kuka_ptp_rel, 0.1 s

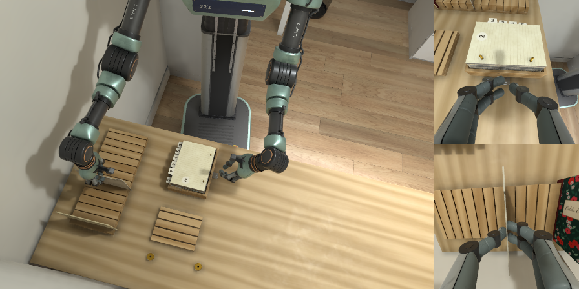R joints 43 16 50 12 -96 -1, 607 -393 136, -4 0 -100, 99 -16 -4, 0, tips 0 -6 144, 12 6 146, -12 6 146. L joints 25 -6 64 32 -94 -6, 527 42 87, -10 -61 -79, -99 17 0, 6, tips 0 12 145, 12 -11 147, -12 -11 146. Torso joints 832. Base. Camera 972 -15 1245, -43 1 -90, -7 100 5

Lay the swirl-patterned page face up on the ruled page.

R: PTP_REL {A1 0.26, A2 0.30, A3 1.37, A4 1.84, A5 -1.71, A6 0.57}
R: GRIP(0.2)
